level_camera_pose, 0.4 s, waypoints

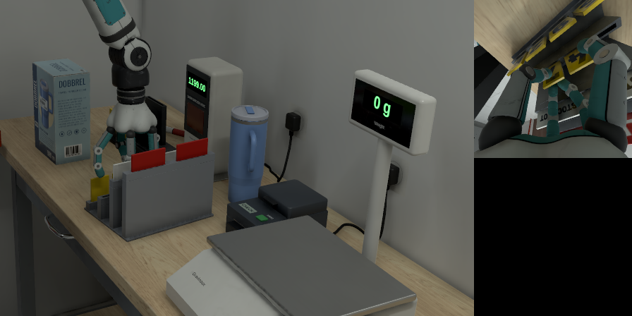R -182 685 1581, 5 100 -6, 63 -7 -78, 17, tips 0 -17 146, 67 -22 147, 10 13 147, -10 13 146, -67 -22 147. Camera 791, 2 38 93, 100 -6 0
R454671645505600494563493422017t500500500i500500500m500500500r500500500l500500500

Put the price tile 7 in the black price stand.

R454671645505600495563493422009t500508500i500501500m496495500r503495500l500501500
